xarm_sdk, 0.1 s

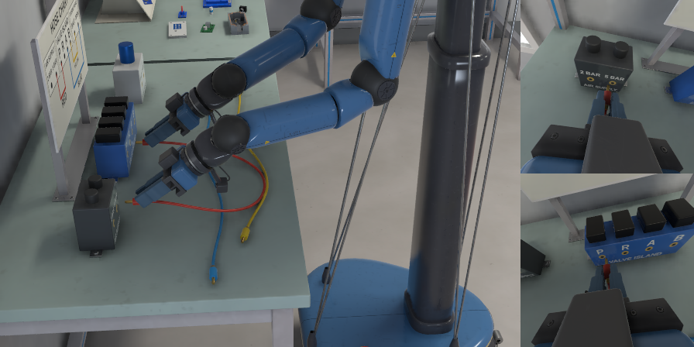R 592 101 79, 81 0 -59, 0 -100 0, 13. L 592 347 78, 81 0 -59, -1 -100 0, 14. Base. Camera 404 1661 914, -3 -86 -52, -100 5 -2
right.set_servo_cartesian([591.9, 101.5, 79.1, 179.9, -53.8, 0.0])
right.set_gripper_position(117)
left.set_servo_cartesian([591.9, 346.5, 78.2, -179.8, -53.9, -0.5])
left.set_gripper_position(123)
base.move(0.0, 0.0, 0.0)

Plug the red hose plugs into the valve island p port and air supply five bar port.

right.set_servo_cartesian([597.5, 108.8, 63.7, 179.9, -53.7, 0.1])
right.set_gripper_position(0)
left.set_servo_cartesian([597.3, 338.8, 63.1, -179.8, -53.9, -0.2])
left.set_gripper_position(0)
base.move(-0.1, -0.1, 0.0)
